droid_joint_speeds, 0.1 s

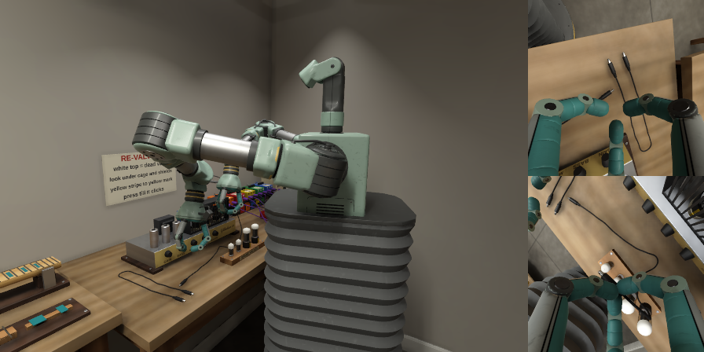R joints 108 41 -114 127 113 -62 -170, 396 -96 159, 1 35 -94, -4 -94 -35, 2, tips 0 -6 127, 10 4 131, -10 4 131. L joints 105 16 -119 110 124 -99 27, 435 128 109, 2 35 -94, 5 94 35, 20, tips 0 18 132, 16 -9 132, -16 -9 132. Torso joints 420. Base. Camera 22 848 482, 23 -96 -17, -97 -24 1

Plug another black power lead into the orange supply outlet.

[-0.47, 0.35, 0.67, 0.02, 0.18, -0.64, 0.02, 1.00, 0.000, 0.000, 0.000, 0.000, 0.000, 0.000, 0.000, 0.000, 0.000, -0.18, -0.22, 0.01, -0.33, -0.06, 0.01, -0.06, 0.86, 0.000, 0.000, 0.000, 0.000, 0.000, 0.000, 0.000, 0.000, 0.000, -0.009, 0.000, 0.000, 0.00]
